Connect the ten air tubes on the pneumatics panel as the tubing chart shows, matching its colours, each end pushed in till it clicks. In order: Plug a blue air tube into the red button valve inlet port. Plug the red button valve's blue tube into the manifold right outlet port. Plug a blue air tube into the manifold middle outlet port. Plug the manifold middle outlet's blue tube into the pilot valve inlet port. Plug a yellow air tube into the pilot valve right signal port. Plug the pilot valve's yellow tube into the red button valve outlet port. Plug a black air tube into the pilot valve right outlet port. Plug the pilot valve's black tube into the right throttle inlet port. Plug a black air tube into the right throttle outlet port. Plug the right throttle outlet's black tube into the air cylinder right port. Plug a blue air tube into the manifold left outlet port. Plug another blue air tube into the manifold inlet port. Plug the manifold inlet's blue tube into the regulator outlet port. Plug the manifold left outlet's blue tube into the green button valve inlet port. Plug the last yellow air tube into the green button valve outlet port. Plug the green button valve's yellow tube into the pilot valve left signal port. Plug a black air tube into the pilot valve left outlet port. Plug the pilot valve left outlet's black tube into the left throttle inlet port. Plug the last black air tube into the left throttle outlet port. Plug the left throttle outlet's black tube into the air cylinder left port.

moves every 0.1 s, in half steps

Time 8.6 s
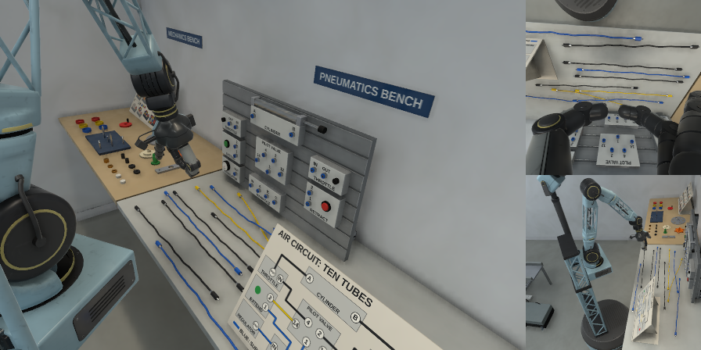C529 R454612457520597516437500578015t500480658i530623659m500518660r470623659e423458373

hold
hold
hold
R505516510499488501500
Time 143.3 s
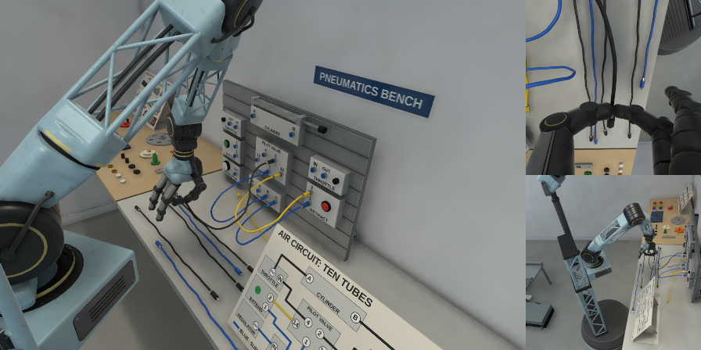C529 R449651475493600507417498445000t500488659i530594676m500508661r470595676e487495402

R612442472507560504500
R616450476510558504500
R618454480511556502500e499464418
R620456484511554499500e492468431
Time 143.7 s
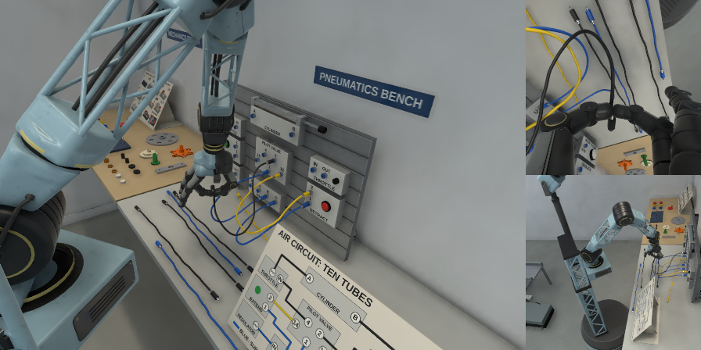C529 R471640470495599516402498481000t500488659i530594676m500508660r470595676e487485381

R620458484510556498500e480468444
R617456485511558497500e470468459
R617454485510560495500
R618452483508562494500
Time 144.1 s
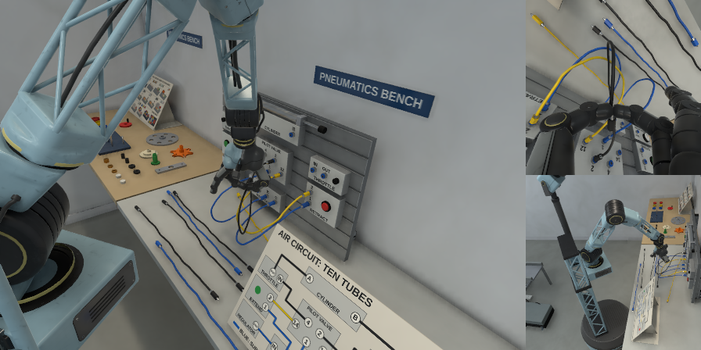C529 R500629466506597525405498530000t500488659i530594676m500508660r470595676e482479371

R617452485508564494500
R614456490507562493500
R614464496505558491500
R589482506502542491500t500518488
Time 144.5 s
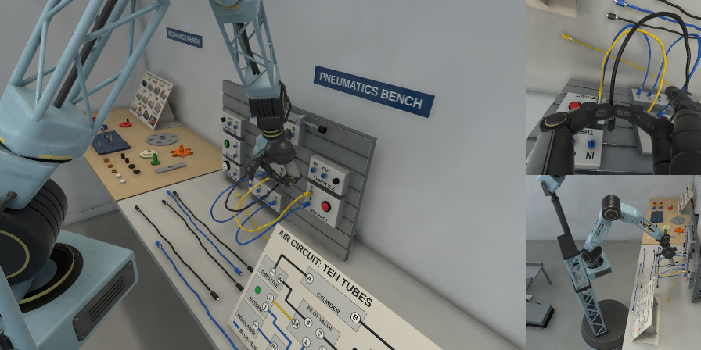C529 R526620463521595524428498570000t500488659i530594676m500508660r470595676e475475373

R553498510501522493500
R523506510
R507504507m500473480
hold
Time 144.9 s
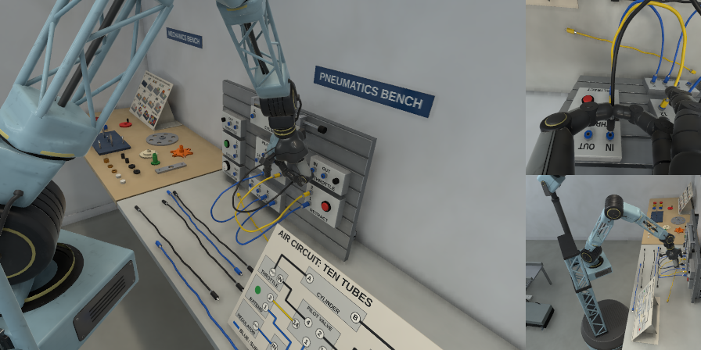C529 R534620465526594522436500577000t500488659i530594676m500508660r470595676e475476377

hold
R500500500500500500500
hold
hold
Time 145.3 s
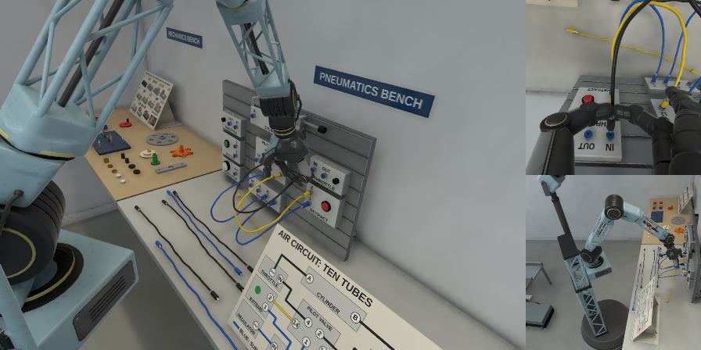C529 R534620465526594522436500577000t500488659i530594676m500508660r470595676e475476377

hold
hold
R496504499
R494508497
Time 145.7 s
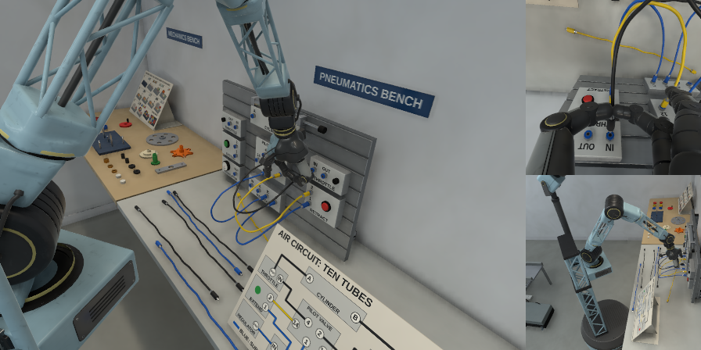C529 R533621465526594522436500577000t500488659i530594676m500508660r470595676e475476377

R496508496
R496506496
R497504497
hold
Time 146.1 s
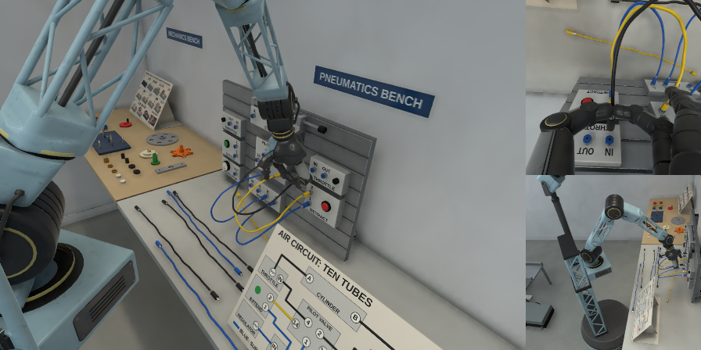C529 R533622464526594522436500577000t500488659i530594676m500508660r470595676e475476378

hold
hold
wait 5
R501500501
R504498504
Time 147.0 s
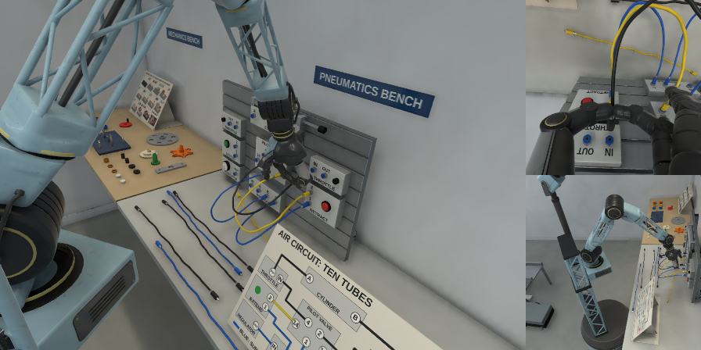C529 R533622465526594522436500577000t500488659i530594676m500508660r470595676e475476378

R506498505
R507498504
R509498505
R507498507
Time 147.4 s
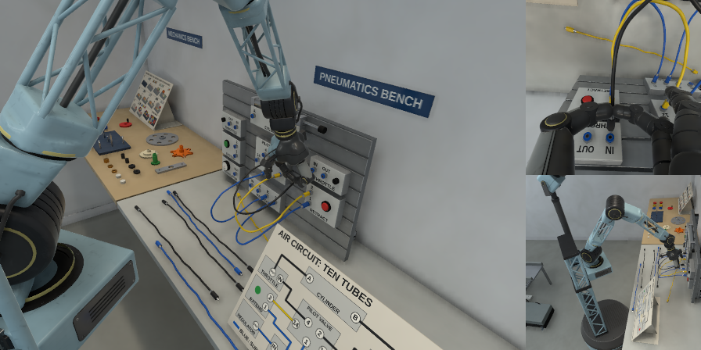C529 R535622466526594522436500577000t500488659i530594676m500508660r470595676e476477378

R507498507
R507496507
R507496507
R506498505
